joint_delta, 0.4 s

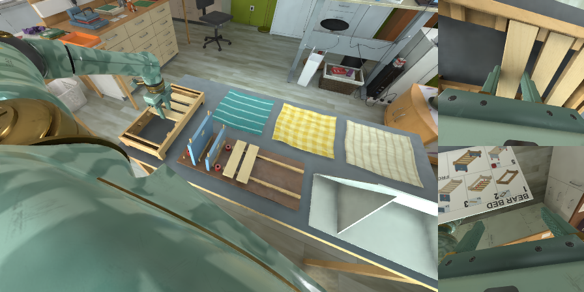R joints 141 38 -141 70 -111 130 -51, 478 -427 385, -20 -28 -94, 32 -93 20, 110. L joints 97 86 -118 95 110 -77 135, 356 534 60, 0 0 -100, 97 24 0, 39. Torso joints 420. Base. Head 37 56. Camera 97 43 545, 44 34 -83, 60 -80 0

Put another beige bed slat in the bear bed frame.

R500499500499500500499500 L487492496492494522491490 B500500500
